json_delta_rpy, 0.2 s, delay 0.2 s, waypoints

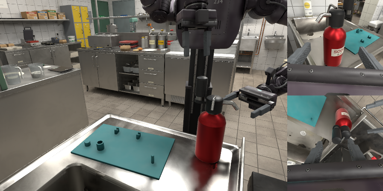R 456 -44 1210, 25 9 -96, -43 90 -3, 56. L 430 107 1023, 64 -75 -17, -76 -64 0, 110. Base. Camera 1043 -62 1299, -89 -24 -38, -25 97 -3

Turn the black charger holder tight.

{"right": {"position": {"x": -15.9, "y": -7.5, "z": 9.1}, "rotation": {"roll": 0.6, "pitch": -6.4, "yaw": 8.8}}, "left": {"position": {"x": -12.8, "y": 15.2, "z": 68.4}, "rotation": {"roll": -0.1, "pitch": -0.1, "yaw": 0.1}}, "base": {"forward": 0.3, "left": -0.3, "turn_left": 0.0}}
